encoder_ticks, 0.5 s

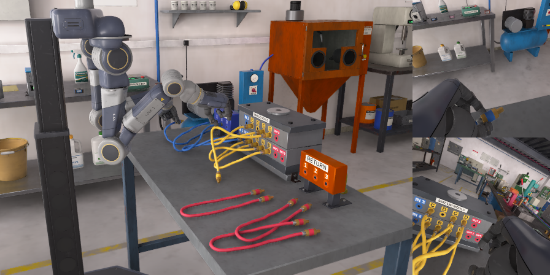R joints -10 2 38 133 27 -81 -7, 432 -261 1078, 37 20 -91, 92 -17 34, 20, tips 15 22 125, 15 71 126, 6 43 74, -10 40 66, -21 40 59. L joints -19 4 31 97 -40 -73 101, 464 390 900, 49 8 -87, 17 -99 0, 5, tips 17 -31 124, 16 -58 125, 6 -45 63, -10 -42 56, -22 -42 51. Torso joints 680. Base. Camera -101 -1489 1445, 34 89 -31, 93 -36 0
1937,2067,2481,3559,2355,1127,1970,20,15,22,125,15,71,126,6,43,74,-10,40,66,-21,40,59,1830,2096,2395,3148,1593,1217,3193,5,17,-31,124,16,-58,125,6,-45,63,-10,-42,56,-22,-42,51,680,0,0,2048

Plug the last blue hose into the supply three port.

1937,2068,2480,3557,2354,1128,1970,20,14,23,124,15,71,126,6,43,74,-10,40,66,-21,40,59,1821,1874,2357,3354,1684,1189,3216,0,20,-55,115,21,-36,116,6,-45,63,-11,-43,56,-21,-41,51,680,0,0,2048
